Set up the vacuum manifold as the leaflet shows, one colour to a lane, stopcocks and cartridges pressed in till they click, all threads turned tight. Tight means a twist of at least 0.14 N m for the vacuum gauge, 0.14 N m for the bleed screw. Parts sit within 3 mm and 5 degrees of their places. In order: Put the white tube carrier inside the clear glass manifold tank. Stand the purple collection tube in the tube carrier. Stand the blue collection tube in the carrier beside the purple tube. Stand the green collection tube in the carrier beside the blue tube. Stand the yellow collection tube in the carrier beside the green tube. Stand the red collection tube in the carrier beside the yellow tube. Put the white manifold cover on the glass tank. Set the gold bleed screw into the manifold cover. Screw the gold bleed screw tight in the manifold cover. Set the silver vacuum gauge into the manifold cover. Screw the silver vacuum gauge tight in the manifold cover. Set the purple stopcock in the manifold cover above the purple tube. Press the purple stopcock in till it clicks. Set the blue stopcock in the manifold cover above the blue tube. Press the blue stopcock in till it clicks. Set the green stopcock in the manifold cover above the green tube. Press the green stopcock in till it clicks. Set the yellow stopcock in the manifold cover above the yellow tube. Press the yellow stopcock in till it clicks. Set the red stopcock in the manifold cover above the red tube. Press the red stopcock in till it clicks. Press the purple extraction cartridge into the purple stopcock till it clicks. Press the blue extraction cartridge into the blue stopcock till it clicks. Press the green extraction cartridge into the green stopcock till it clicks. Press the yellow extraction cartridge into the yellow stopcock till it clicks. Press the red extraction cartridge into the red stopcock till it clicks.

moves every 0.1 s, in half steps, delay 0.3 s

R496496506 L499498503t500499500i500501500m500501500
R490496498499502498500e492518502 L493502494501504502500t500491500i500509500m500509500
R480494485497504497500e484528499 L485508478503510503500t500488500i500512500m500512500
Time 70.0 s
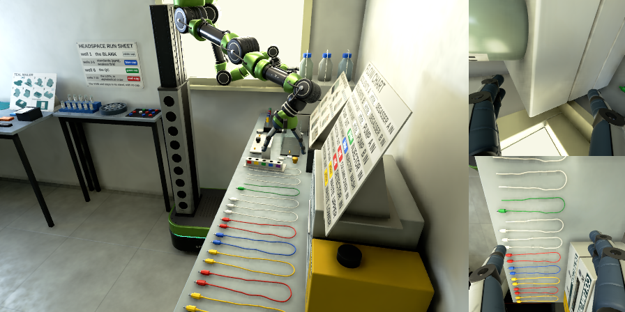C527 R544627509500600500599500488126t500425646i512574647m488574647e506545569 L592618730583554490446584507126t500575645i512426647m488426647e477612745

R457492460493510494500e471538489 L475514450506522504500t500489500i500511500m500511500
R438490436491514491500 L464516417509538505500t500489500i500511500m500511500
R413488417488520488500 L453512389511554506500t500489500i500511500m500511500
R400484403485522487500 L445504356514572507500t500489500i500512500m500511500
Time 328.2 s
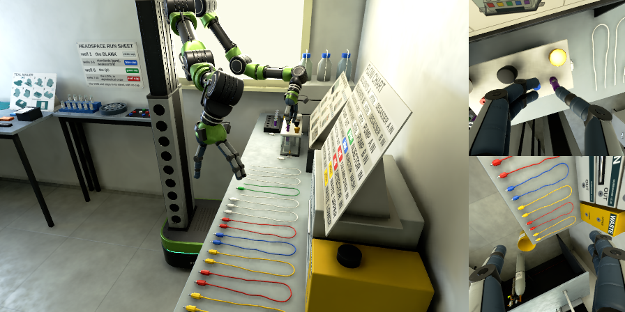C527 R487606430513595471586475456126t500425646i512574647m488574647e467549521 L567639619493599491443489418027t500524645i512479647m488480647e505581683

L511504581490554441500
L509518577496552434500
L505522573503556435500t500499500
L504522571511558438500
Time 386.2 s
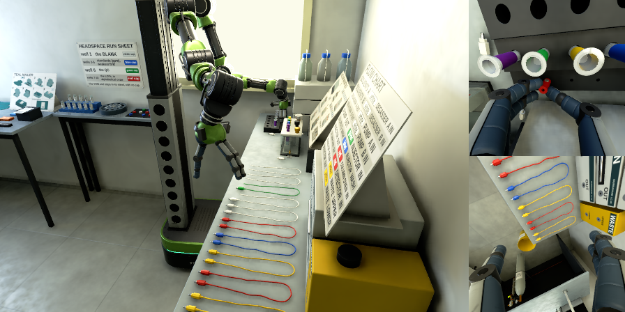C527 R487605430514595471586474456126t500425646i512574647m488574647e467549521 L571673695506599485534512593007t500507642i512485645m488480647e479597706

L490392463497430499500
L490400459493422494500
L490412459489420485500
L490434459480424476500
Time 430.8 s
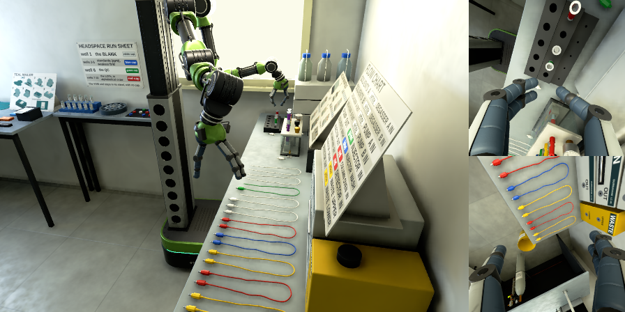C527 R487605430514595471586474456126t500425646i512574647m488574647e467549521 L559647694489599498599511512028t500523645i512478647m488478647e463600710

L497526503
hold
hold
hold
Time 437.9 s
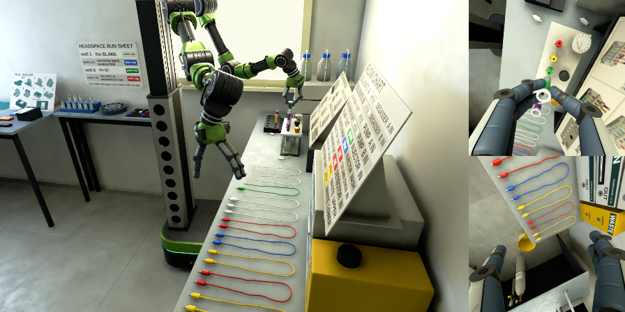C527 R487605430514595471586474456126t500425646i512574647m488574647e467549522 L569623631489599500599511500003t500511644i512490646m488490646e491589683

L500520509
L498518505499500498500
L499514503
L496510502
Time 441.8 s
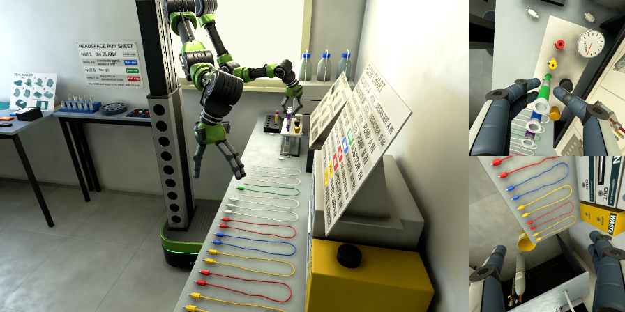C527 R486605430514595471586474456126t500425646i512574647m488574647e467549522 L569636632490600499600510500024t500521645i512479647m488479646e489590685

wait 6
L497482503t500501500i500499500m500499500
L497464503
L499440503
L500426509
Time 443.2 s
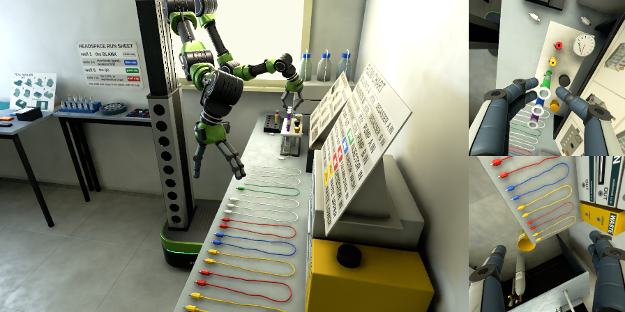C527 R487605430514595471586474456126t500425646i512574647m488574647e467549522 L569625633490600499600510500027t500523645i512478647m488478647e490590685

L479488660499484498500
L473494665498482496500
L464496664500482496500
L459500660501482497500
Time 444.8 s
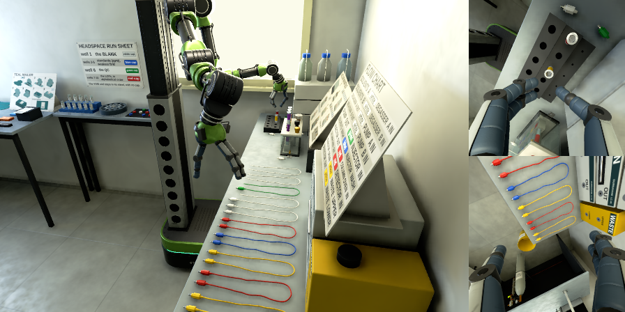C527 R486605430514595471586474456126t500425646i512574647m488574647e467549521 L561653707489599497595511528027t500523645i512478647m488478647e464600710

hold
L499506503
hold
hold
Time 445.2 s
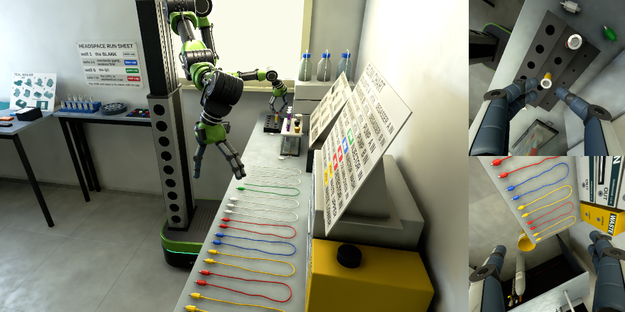C527 R487605430514595471586474456126t500425646i512574647m488574647e467549521 L561658708490599497595511528027t500523645i512478647m488478647e463600711

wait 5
L499518503
L498536501
L498550501
L498552501
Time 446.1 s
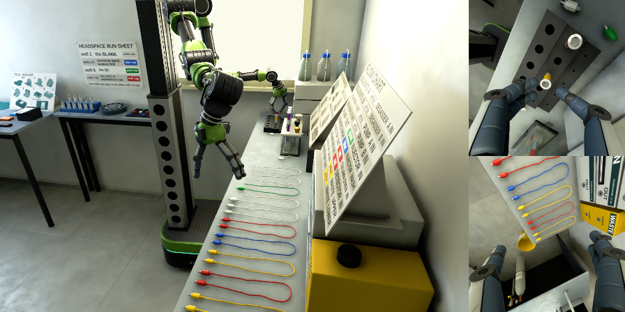C527 R487605430514595471586474456126t500425646i512574647m488574647e467549521 L561659708490599497595510528027t500523645i512478647m488478647e463600711

L498538501
L497522503
hold
L497502503
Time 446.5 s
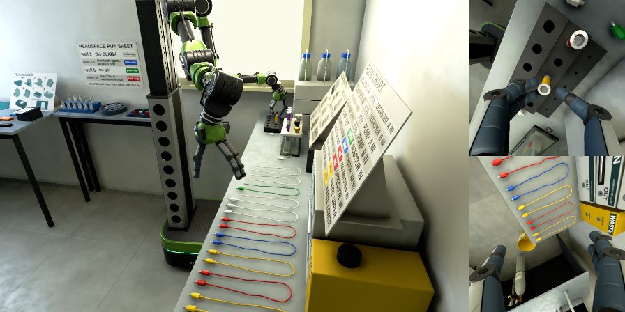C527 R487605430514595471586474456126t500425646i512574647m488574647e467549521 L561666707490599497595511528027t500523645i512478647m488478647e464600711

hold
hold
Lt500496500i500505500m500505500
hold
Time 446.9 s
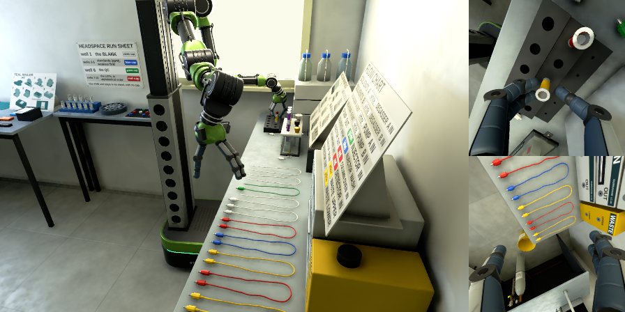C527 R487605430514595471586474456126t500425646i512574647m488574647e467549521 L561668707490599497595511528027t500523645i512478647m488478647e464600711

Lt500496500i500505500m500505500
Lt500496500i500505500m500505500
Lt500496500i500505500m500505500
Lt500496500i500505500m500505500
Lt500496500i500505500m500505500
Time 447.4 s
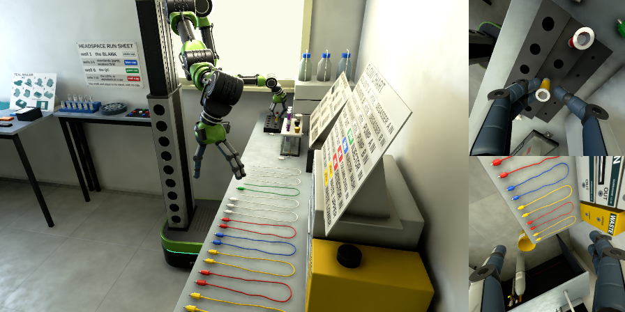C527 R487605430514595471586474456126t500425646i512574647m488574647e467549521 L561668707490599497595511528018t500518645i512484647m488483647e464600711

Lt500496500i500505500m500505500
Lt500496500i500505500m500505500
Lt500501500i500501500m500503500
Lt500497498i500503498m500503498
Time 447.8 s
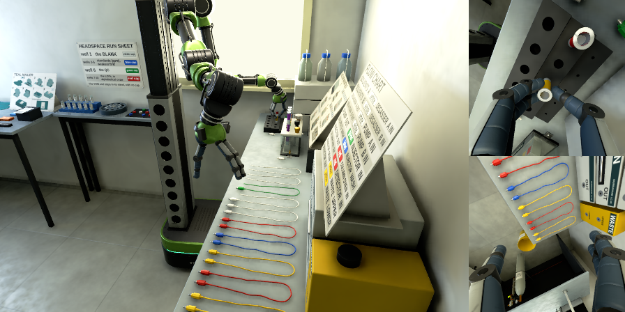C527 R487605430514595471586474456126t500425646i512574647m488574647e467549521 L561668707490599497595511528008t500514645i512489647m488488647e464600711

Lt500492496i500506497m500505497
Lt500488495i500508496m500507496
Li500507497
Lt500491496
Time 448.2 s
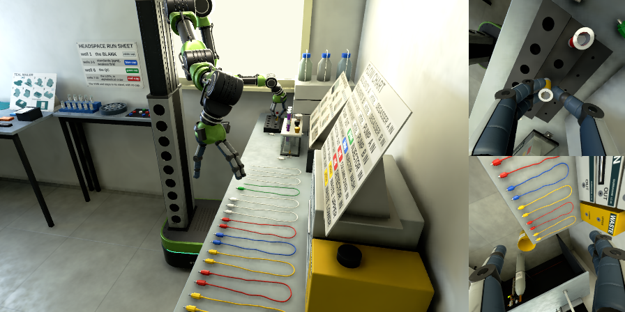C527 R487605430514595471586474456126t500425646i512574647m488574647e467549521 L561668707490599497595511528006t500513645i512491646m488490646e464600711

Lt500492497
hold
hold
L499482503
L501462502
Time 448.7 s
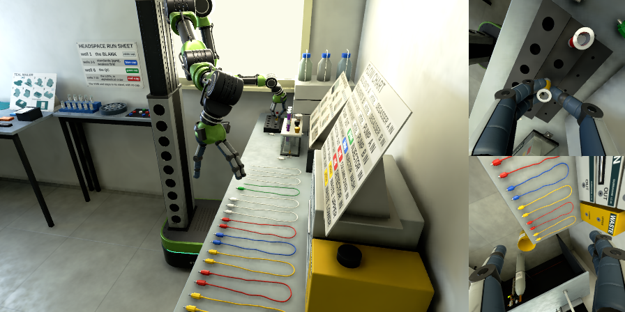C527 R487605430514595471586474456126t500425646i512574647m488574647e467549521 L561668707490599497595511528004t500512644i512491646m488490646e464600711

L497430499
L497404493
L499380478498502501500
L505364463498506501500
L508358446498508501500
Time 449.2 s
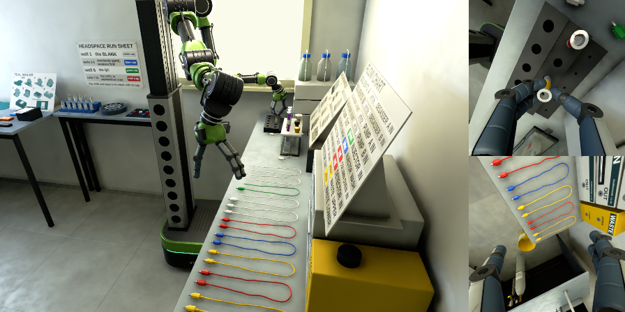C527 R487605430514595471586474456126t500425646i512574647m488574647e467549521 L561661707490599497595510528004t500512644i512491646m488490646e463600711

L508358432500510500500
L504370414499510498500
L501386396501512497500
L495420375500514500500
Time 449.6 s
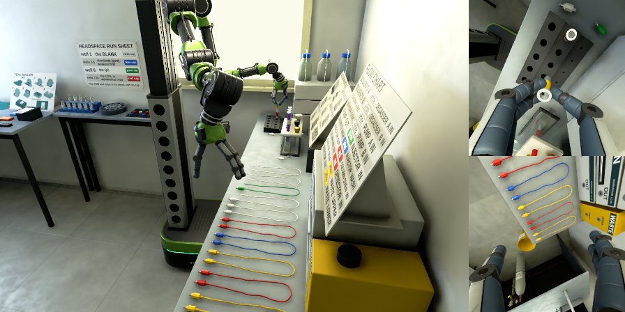C527 R486605431514595471586474456126t500425646i512574647m488574647e467549521 L562640701490599497596510525004t500512644i512491646m488490646e467600709

L495450359500518500500
L512474354499518503500
L531486353499518503500
L540492352499518503500
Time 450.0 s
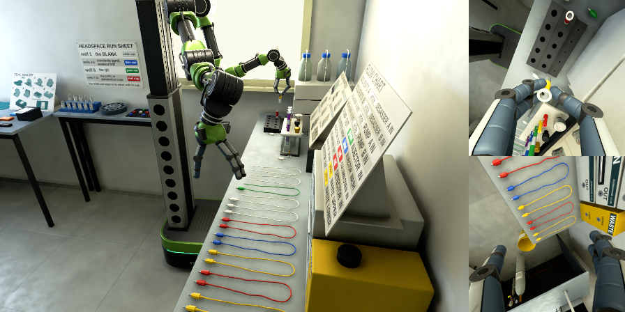C527 R487605430514595471586474456126t500425646i512574647m488574647e467549521 L562623684491600498598509519004t500512644i512491646m488490646e474598705

L536496353499518503500
L523498368498516501500
L513498390497514499500
L506498422
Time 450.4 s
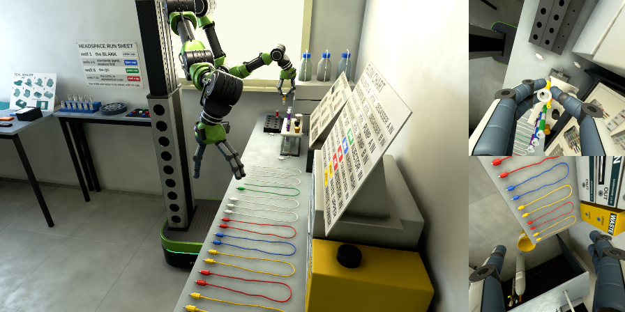C527 R487605430514595471586474456126t500425646i512574647m488574647e467549521 L567621660489599500599511509004t500512644i512491646m488490646e485594695

L503500448497506499500
L501506473497504499500
L500508487
L500508496
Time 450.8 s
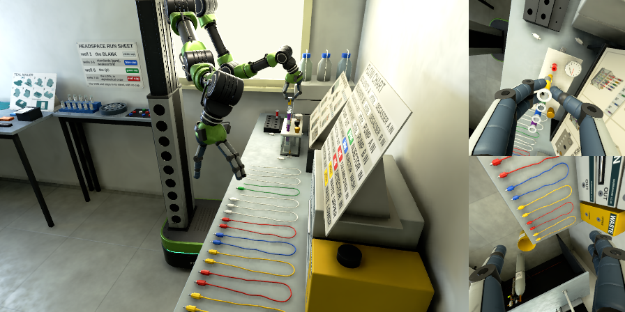C527 R487606430513595471586475456126t500425646i512574647m488574647e467549522 L570621644489599500599511502004t500512644i512491646m488490646e489591689

hold
hold
hold
hold
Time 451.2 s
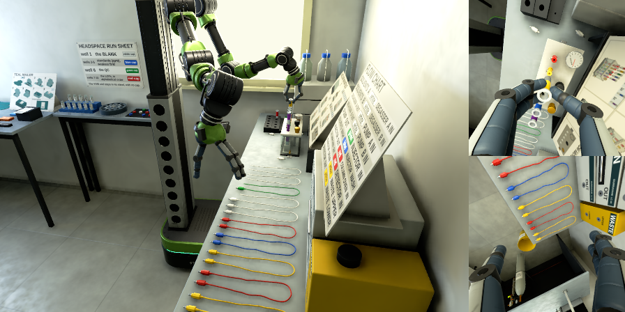C527 R487605430514595471586474456126t500425646i512574647m488574647e467549522 L571623640489599500599511500004t500512644i512491646m488490646e490590687

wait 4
L498504505
L497510508501500497500
L498518510
L498520510500500496500
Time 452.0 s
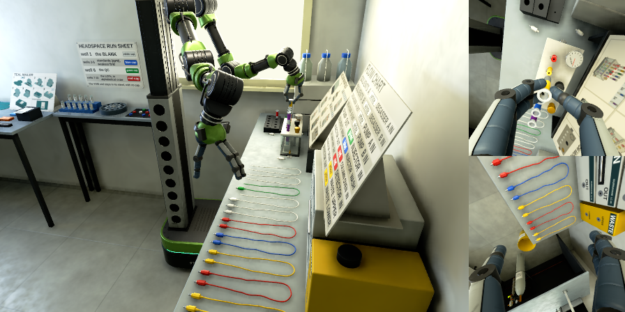C527 R487605430514595471586474456126t500425646i512574647m488574647e467549522 L571623640490599499599510500004t500512644i512491646m488490646e490590687

L497520508
L498518505
L497514503
L499510503
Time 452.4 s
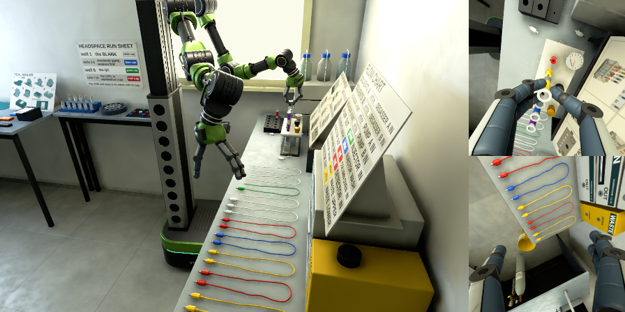C527 R487605430514595471586474456126t500425646i512574647m488574647e467549522 L571625641491600500600509500004t500512644i512491646m488490646e489591688

L498506501
L498504501
L496504502
L496504502
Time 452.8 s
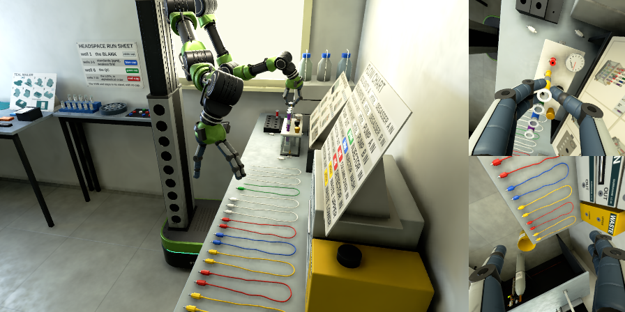C527 R487605430514595471586474456126t500425646i512574647m488574647e467549522 L571628641492600500600508500004t500512644i512491646m488490646e488592689

L497504503
L499504503
L499504503
hold
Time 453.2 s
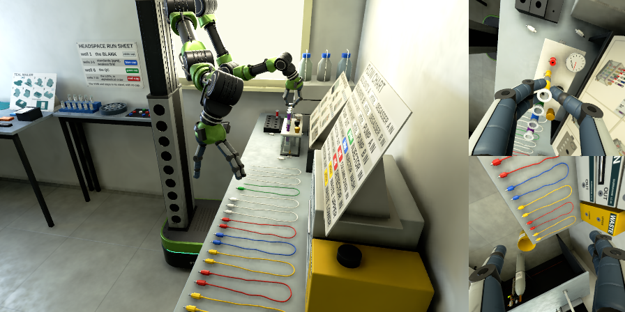C527 R487605430514595471586474456126t500425646i512574647m488574647e467549522 L571629641492600500600508500004t500512644i512491646m488491646e488592689

hold
L497508503t500490496i500509496m500508497
L497514503t500483492i500515493m500514494
L497520503t500481490i500516492m500516493
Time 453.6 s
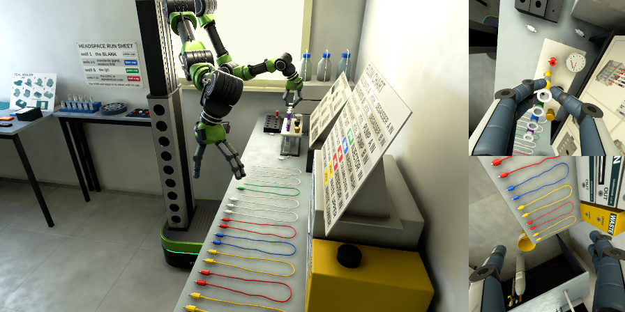C527 R486605430514595471586474456126t500425646i512574647m488574647e467549522 L571629641492600500600508500004t500512644i512491646m488491646e488592689

L497522503
L497526503
L497528503t500483492
L497530503
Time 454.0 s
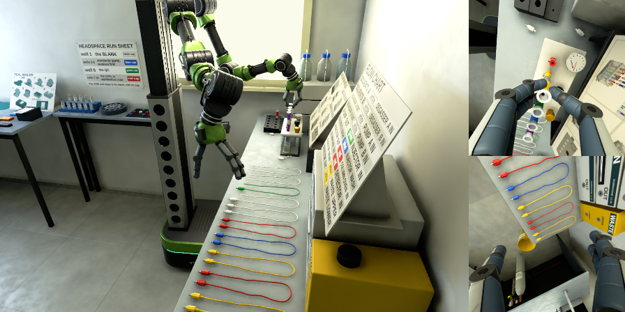C527 R486605430514595471586474456126t500425646i512574647m488574647e467549521 L571630641492600499600508500001t500510643i512492645m488491645e488592689

L497528503
L495528504
L495530504
hold
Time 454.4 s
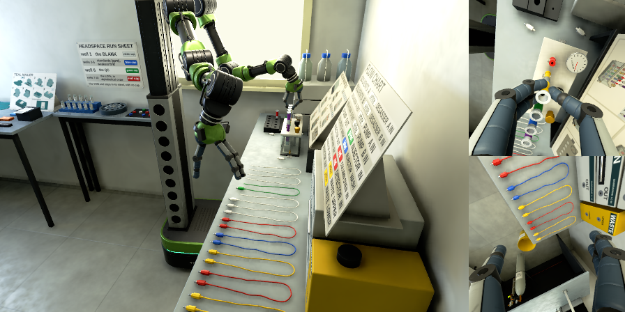C527 R486605430514595471586474456126t500425646i512574647m488574647e467549521 L571631640492600499600508500001t500509643i512492645m488491645e488592689

hold
hold
L496528506t500491496i500508497m500508497
Lt500501500i500501500m500501500
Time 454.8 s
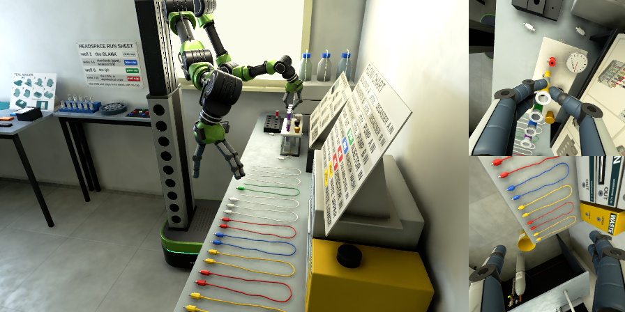C527 R486605431514595471586474456126t500425646i512574647m488574647e467549521 L571632640492600499600508500001t500509643i512492644m488491645e488592689

Lt500502500i500499500m500499500
Lt500502500i500497500m500498500
L497508503t500503500i500496500m500497500
Lt500507501i500491501m500492500
Lt500509502i500488503m500490501
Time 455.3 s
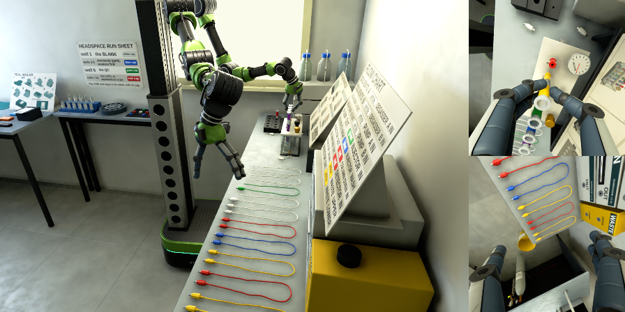C527 R487606430513595471586475456126t500425646i512574647m488574647e467549521 L571635641491600500600509500005t500512643i512491644m488488646e487592689

Lt500507502i500487503m500490501
Li500494502m500495501
Li500499500m500499500
Lt500501500m500501500
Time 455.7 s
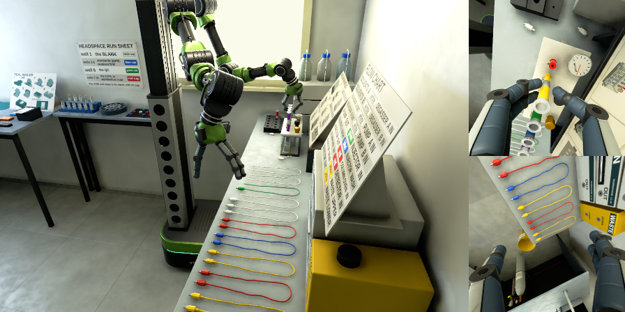C527 R487605430514595471586474456126t500425646i512574647m488574647e467549522 L571636641492600500600508500023t500520645i512480646m488480646e487592689

Li500501500
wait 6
L497482503t500501500i500499500m500499500
L497462503
L499440503
L499426507t500501500
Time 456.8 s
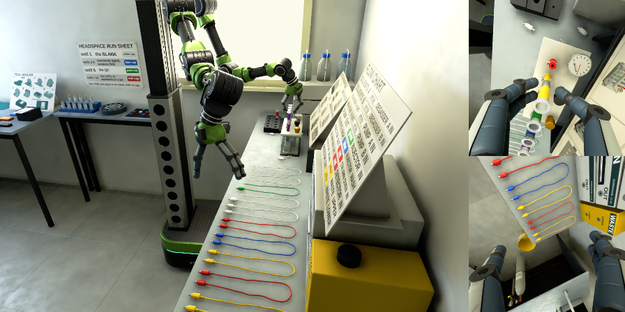C527 R487605430514595471586474456126t500425646i512574647m488574647e467549522 L571635641492600500600508500026t500522645i512479647m488479646e487592689

L499426536501494502500
L495436571503490501500
L490458612502484499500
L484474642501480497500
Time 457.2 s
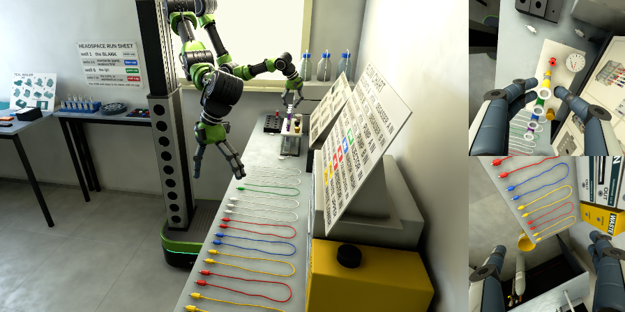C527 R487605430514595471586474456126t500425646i512574647m488574647e467549522 L571627641492600500600508500028t500523645i512478647m488478646e488592689

L469474653499478494500
L459466654499480489500
L461474655500478491500
L472492658502476495500
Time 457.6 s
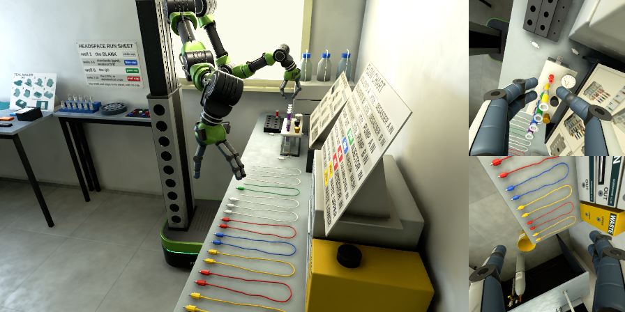C527 R487605430514595471586474456126t500425646i512574647m488574647e467549522 L569619661493600499599507510028t500523645i512478647m488478646e483595697

L489512662501474502500
L500526663501476506500
L510538660499476507500
L511554653501478506500
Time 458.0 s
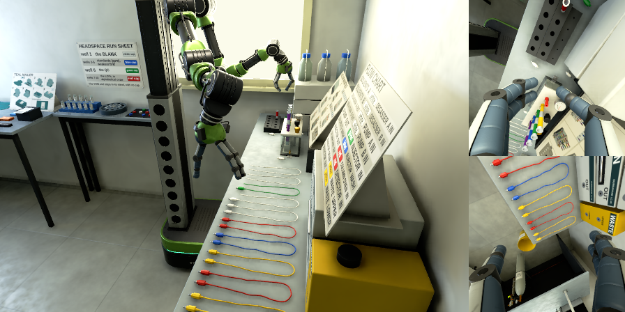C527 R486605431514595471586474456126t500425646i512574647m488574647e467549521 L564616682497600498598503521028t500523645i512478647m488478646e476598704

L506582632503480505500
L497610607504484505500
L494626591505486502500
L493630585505488502500
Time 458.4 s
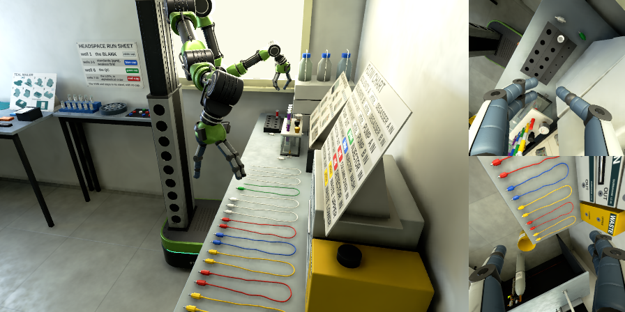C527 R487605431514595471586474456126t500425646i512574647m488574647e467549521 L565625710493600497594508535028t500523645i512478647m488478646e472599710

L495622571503492501500
L497608556498496501500
L498584538496498500500
L498560525496498500500
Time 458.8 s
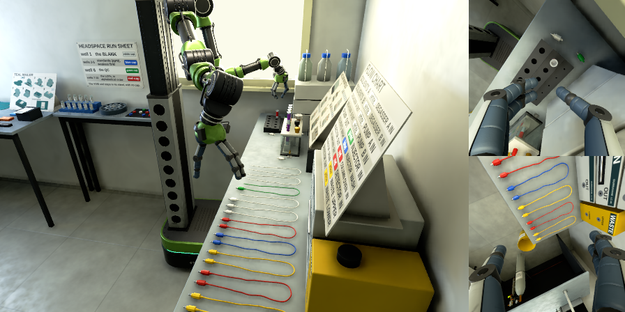C527 R486605430514595471586474456126t500425646i512574647m488574647e467549521 L564645723491600499591509541028t500523645i512478647m488478646e468600712

L498538514
L499524507
L498512505498500501500
hold
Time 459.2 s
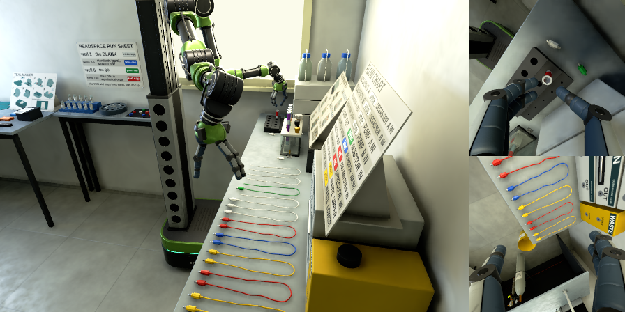C527 R487605431514595471586474456126t500425646i512574647m488574647e467549521 L564656728491599496590510542028t500523645i512478647m488478646e468600713

hold
hold
L498500501
hold
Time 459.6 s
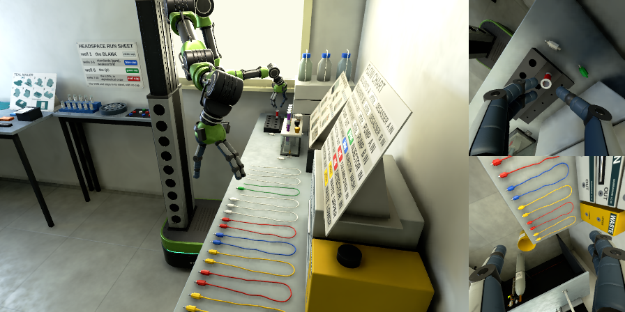C527 R486605430514595471586474456126t500425646i512574647m488574647e467549521 L564658729490599496590511542028t500523645i512478647m488478646e468600713

L498500501
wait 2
L499518503
L499536503
L499554503
L499554503
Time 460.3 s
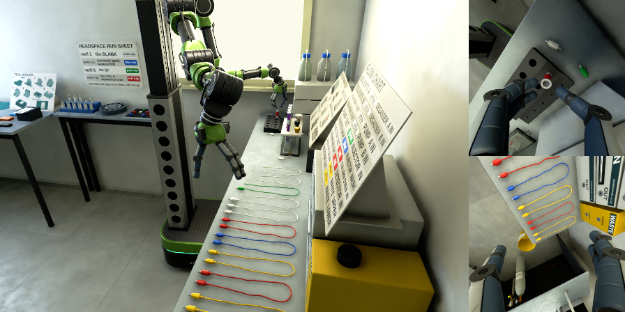C527 R487605430514595471586474456126t500425646i512574647m488574647e467549521 L564658728490599496590511542028t500523645i512478647m488478646e468600713

L498540501
L498522501
hold
hold
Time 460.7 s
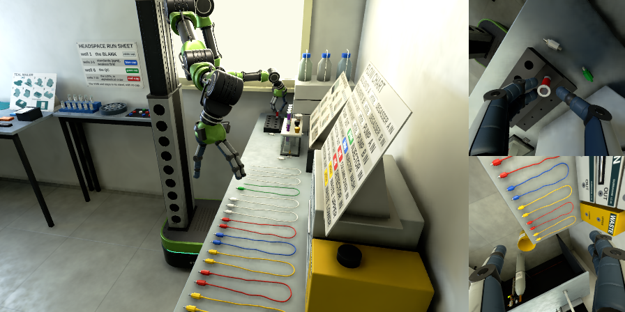C527 R487605431514595471586474456126t500425646i512574647m488574647e467549521 L564666728490599495590511542028t500523645i512478647m488478646e469600713

L499500503
hold
Lt500496500i500505500m500504500
hold
Lt500496500i500505500m500504500
Lt500496500i500506500m500505500
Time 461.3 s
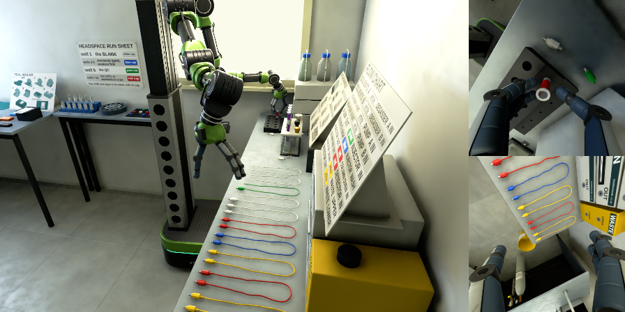C527 R486605430514595471586474456126t500425646i512574647m488574647e467549521 L564668728490599496590511542028t500523645i512478647m488478646e469600713

Lt500496500i500506500
Lt500496500i500506500m500504500
Lt500496500i500506500m500505500
Lt500496500i500506499
